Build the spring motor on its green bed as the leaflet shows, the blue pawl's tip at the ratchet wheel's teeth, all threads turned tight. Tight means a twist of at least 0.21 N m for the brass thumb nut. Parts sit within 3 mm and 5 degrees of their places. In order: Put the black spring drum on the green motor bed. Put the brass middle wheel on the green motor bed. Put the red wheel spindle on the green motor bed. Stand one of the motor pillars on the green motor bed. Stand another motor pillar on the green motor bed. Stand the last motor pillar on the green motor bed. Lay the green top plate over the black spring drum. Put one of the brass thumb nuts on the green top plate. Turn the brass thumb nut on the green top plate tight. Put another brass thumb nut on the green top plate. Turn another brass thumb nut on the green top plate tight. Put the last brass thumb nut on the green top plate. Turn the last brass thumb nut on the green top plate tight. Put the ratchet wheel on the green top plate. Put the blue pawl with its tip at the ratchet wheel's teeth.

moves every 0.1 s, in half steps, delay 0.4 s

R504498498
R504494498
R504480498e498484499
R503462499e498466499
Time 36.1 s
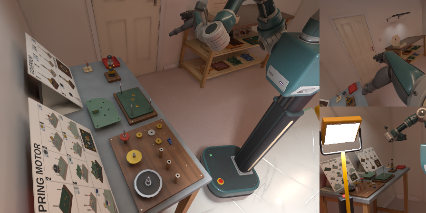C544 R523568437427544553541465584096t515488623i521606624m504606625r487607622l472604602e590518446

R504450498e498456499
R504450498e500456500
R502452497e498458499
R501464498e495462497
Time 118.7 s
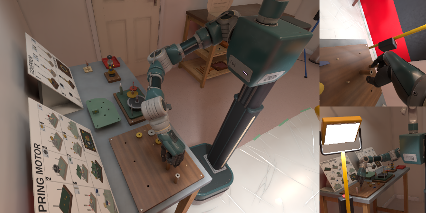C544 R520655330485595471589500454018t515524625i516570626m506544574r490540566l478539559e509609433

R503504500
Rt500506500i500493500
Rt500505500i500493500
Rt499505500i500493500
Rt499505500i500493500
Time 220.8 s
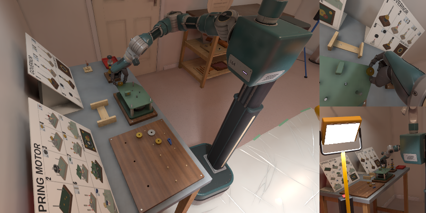C544 R457646437502600499401501485014t506527624i525567625m507545569r490542562l479540556e527589510

Rt508512499i493488497
Rt511513499i492486496
Rt512508500i494489497
hold
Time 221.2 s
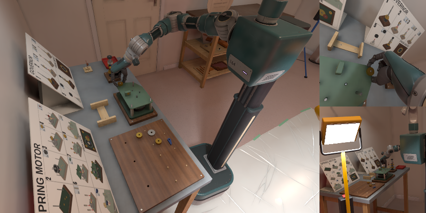C544 R457646437502600499401501485009t499530624i532563625m507545569r490542562l479540556e527589510

hold
Rt511508499i494489496
hold
Rt511508498i494489496
R503500500i495489496
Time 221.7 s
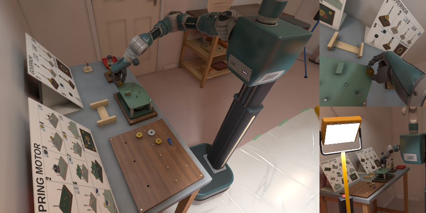C544 R457646437501600499401501485003t503534625i529560626m507545569r490542562l479540556e527589510

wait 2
Rt501498500i501501499
Rt499496500i503504499
Rt498496500
Rt497498500i502501500
Rt497500500i503499500
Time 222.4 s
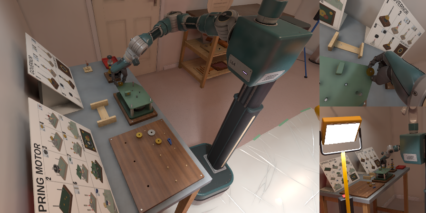C544 R457646436501600499401501484006t503532624i526561626m507545569r490542562l479540556e527589510

Rt497502500i503498500
Rt497502500i503498500
Rt501505500i499495499
Rt507510500i495490498
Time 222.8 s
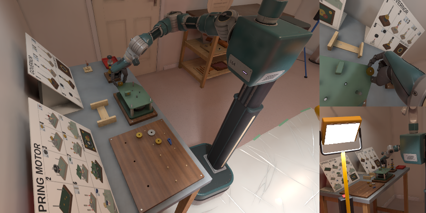C544 R457646437502600500401502485011t501529624i529565625m507545569r490542562l479540556e527589510

Rt511514499i492486497
Rt512509500i493489497
hold
hold
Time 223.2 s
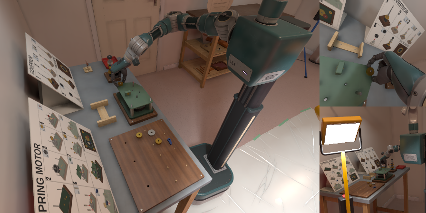C544 R457646437502600500401501485007t498531624i532562625m507545569r490542562l479540556e527589510

hold
Rt511508499
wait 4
Rt508511498i495488495
Rt504505499i498493497
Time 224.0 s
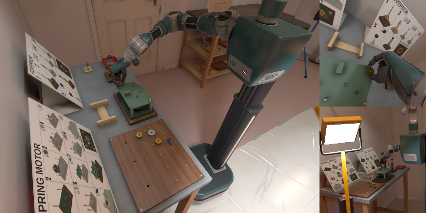C544 R457646437501600499401501484003t502534624i528560625m507545569r490542562l479540556e527589510

Rt499498500i502500499
Rt497495500i503503500
Rt500493500i499505500
Rt506492500i493507500
Rt513492500i487507500
Rt515495500i487505500
Rt499501500i501499500
Rt502500500i497501500m500499504r500499503l500499501
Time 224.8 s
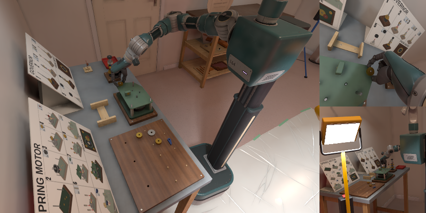C544 R457646437502600499401501485008t500531624i531563625m507545569r490542562l479540556e527589510

Rt502499500i497501500m500499505r500498504l500500502
Rt506496500i494503500l500500502
R501498499500494500500t503494500i497506500l500500502
R501498499500486500500t501495500
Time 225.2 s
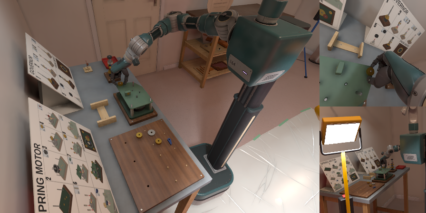C544 R457646437502600499401501485018t513524624i518569625m507545569r490542562l479540556e527589510

R503498500499472501500
R503500500499458501500l500499501
R503500500500442500500
R504498499500430500500
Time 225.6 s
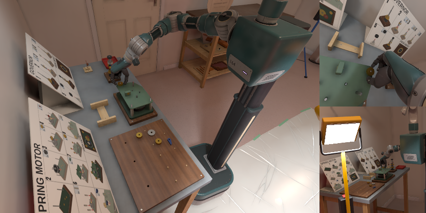C544 R457646437502600500401502483021t515522624i516572625m507544574r490540566l479540558e527589510

R503498500499424501500
R501498499499422501500
R501498499497422500500
R503498497497420500500
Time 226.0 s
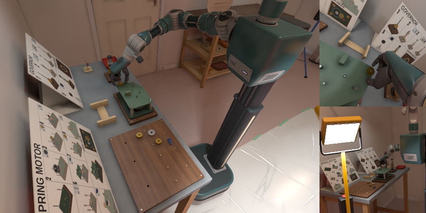C544 R457646437502600500411502455026t515519624i515575625m507544574r490540566l478539560e529586513

R503498497497416500500
R503498497499412501500
R503498497499410501500
R504498499499416501500
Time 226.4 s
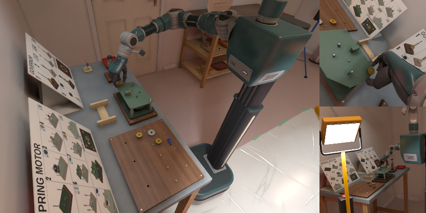C544 R457646437501600500442501418026t515519624i515576625m507544574r490540566l478539560e528586512

R506498497500424500500
R506498497500442500500
R506498497501462501500
R504498499503474503500
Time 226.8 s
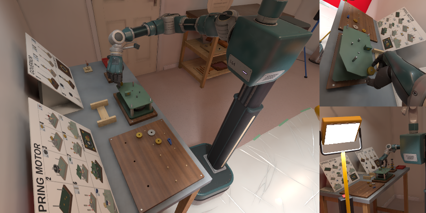C544 R457646437501600499508499400026t515519624i515576625m507544574r490540566l478539560e520591503

R506500497501478501500
R504500496501482501500
R503500497503486500500
R504498499503490500500
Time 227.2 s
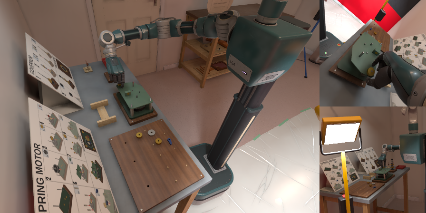C544 R457646436501600498547498412026t515519624i515576625m507544574r490540566l478539560e514593493

R504498499500492500500
Re496494496
hold
hold
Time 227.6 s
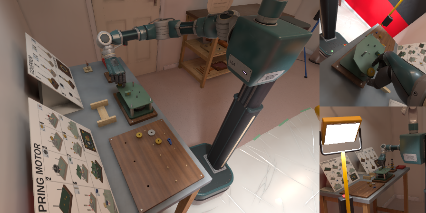C544 R458646436500600499560499420026t515519624i515576625m507544574r490540566l478539560e511593490

hold
Rt500505500i500496500
hold
Ri500496500
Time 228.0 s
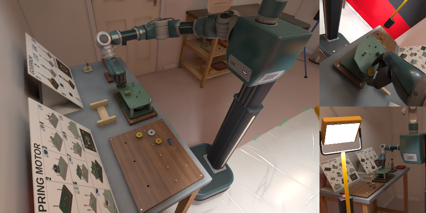C544 R458646436500600499563499423026t515519624i515576625m507544574r490540566l478539560e511593489

Rt500504500i500496500
Rt500503500i500496500
Rt500503500i500496500
Rt500499500i500496500
Ri500496500
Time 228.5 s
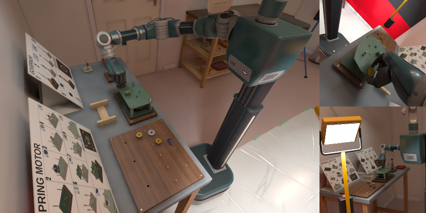C544 R458646436500600499563499423020t515523624i515572625m507544574r490540566l478539560e511593489

Ri500496500
Ri500496500
Ri500496500
Rt500509499i501492498
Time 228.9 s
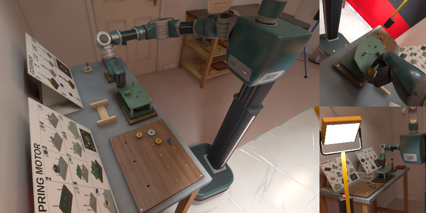C544 R458646436500600499563499423016t515525624i515568625m507544574r490540566l478539560e511593489

Rt502527492i504476490m500500498r500501498l501500498
Rt505541482i508462479m500500497r500500497
Rt506543479i509460476l501500497
Rt506544478i509459475m500500497r500500497l501500497
Rm500500497r500500497
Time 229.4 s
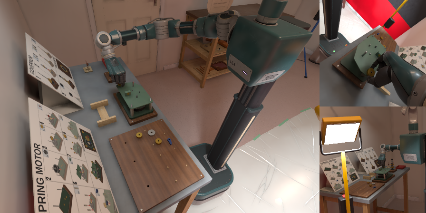C544 R458646436500600499563499423013t515525624i515563625m507544574r490540566l478539560e511593489

Ri509458475m500500497l500500498
Rm500500497r500500497l500500498
hold
Rm500500497r500500497l500501498
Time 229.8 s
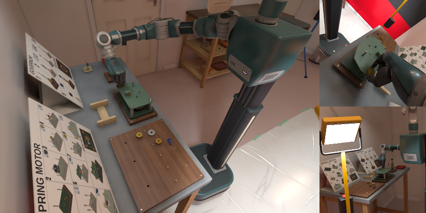C544 R458646436500600499563499423011t514528624i515563625m507544570r491540562l479539556e511593489

hold
Rm500500497r499501498l500501498
hold
hold
Rm500501499r500502499l500501499
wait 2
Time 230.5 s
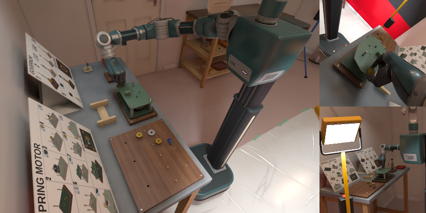C544 R458646436500600499563499423011t514528624i516563625m507544564r490540557l479540552e511593489

hold
R504498499501504501500
R504498499501510501500
R504498499500514500500
R504498499500518500500
R503498497500524500500t509543478r500501499l500501500
R503498497500528500500
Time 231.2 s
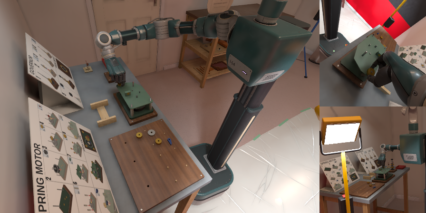C544 R458646436500600500562500422011t514528624i516563625m507545563r490542556l478541551e511592490

R503498497499528501500
R503498497499528501500
R503498497500530500500t513543478
R501498499500526500500
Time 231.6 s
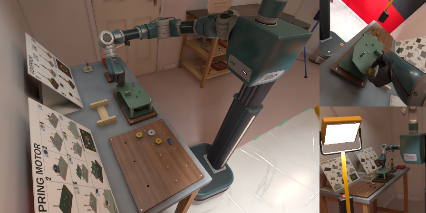C544 R458646436500600500552500414011t512528624i516563625m507545563r490542556l478541551e513593493

R501498499501518501500t516543478
R501498499501512501500
R501498499499510501500
R503498497499510501500t517543477i508459475
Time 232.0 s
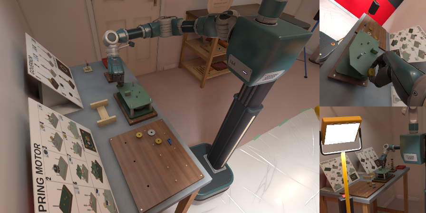C544 R458646436500600500531499405010t508529623i517563625m507545563r490543556l478542551e517593498

R503498497501512501500
R503498497501512501500
R503498497500510500500t517544477i508460477
R503498500500510500500
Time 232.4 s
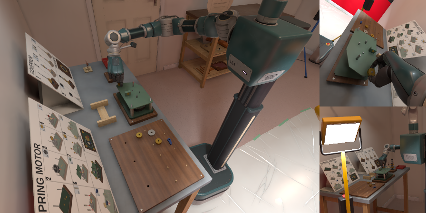C544 R458646436500600499524499403011t509528623i517563625m507545563r490543556l478542551e518592500

R503498500500510500500
R504498499500512500500
R504498499500512500500
R503498497500512500500t517544476
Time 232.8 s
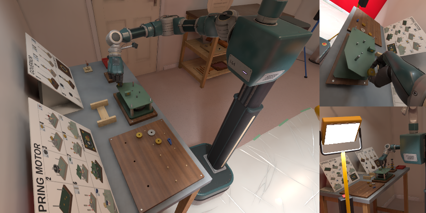C544 R458646436500600500517500401011t510528624i516562625m507545563r490543556l478542551e519592502

R503498497500512500500
R499498499501510501500
R499500510503498500500t493513494i507466478
Rt491503501i506471481
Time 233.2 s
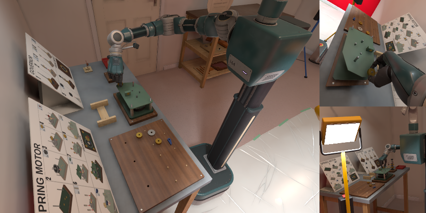C544 R458646436500600500509500400011t515528624i516562625m507545563r490543556l478542551e521592503

Rt491503501
Rt492505499i507470480
Rt492505498i507469478
Ri507468478
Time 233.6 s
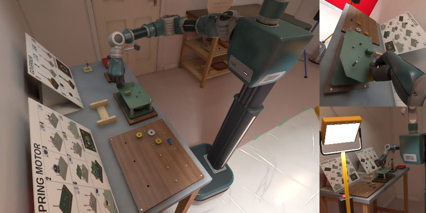C544 R459647433501600499508499400000t528563608i518548620m507545563r490543556l478542551e521592503

Rt492503499i507469479m499500499l500500499
Rt491496504i505476485m500501497r499501498l500501498
R503498500500500500500t491489507i503483490
Rt490483510i501490494r499501498l500501498
Rt490477512i499499498m500501498r500501498
Rt489472513i497507501r500501499
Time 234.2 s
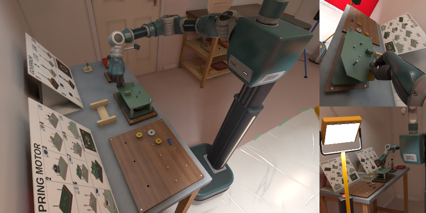C544 R459646433501600499508499400000t528564610i517550622m507545563r490543556l478542551e521592503

Rm499499503r500500502l501498502
Rm500498505r500499504l501498504
Rt493485504m500498506r500498505l501498505
Rt493488503m500499505r500498504l501499504
